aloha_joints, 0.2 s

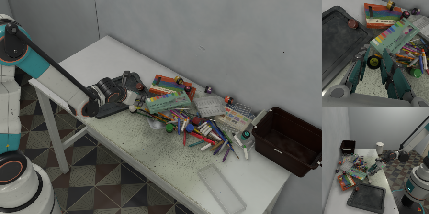R joints 9 19 152 15 48 159, 615 -46 112, 69 8 -72, 11 -99 -1, 32. Torso joints 10. Camera -167 -819 1166, 54 45 -71, 65 -76 2
[0.163, 0.323, 2.647, 0.262, 0.838, 2.768, 0.26, 0.010]

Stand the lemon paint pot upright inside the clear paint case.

[0.256, 0.323, 2.648, 0.268, 0.841, 2.749, 0.01, 0.010]
